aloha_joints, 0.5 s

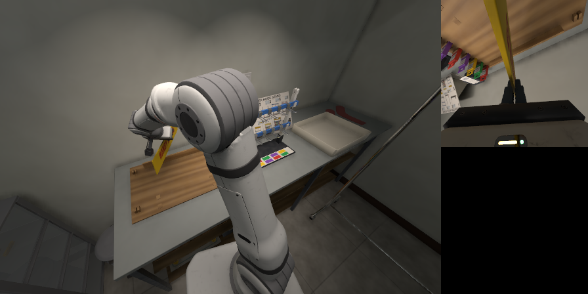R joints -34 18 103 -47 40 81, 608 243 281, 61 -15 -77, 26 97 1, 3. Torso joints 526. Base. Head -14 41. Camera 5 130 715, 73 -18 -66, -24 -97 0
[-0.593, 0.315, 1.803, -0.819, 0.699, 1.415, 0.03, 0.526, 0.000, 0.000, 0.000, -0.247, 0.721]

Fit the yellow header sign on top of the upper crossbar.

[-0.414, 0.227, 1.751, -0.743, 0.820, 1.315, 0.00, 0.526, 0.000, 0.000, 0.000, -0.248, 0.721]
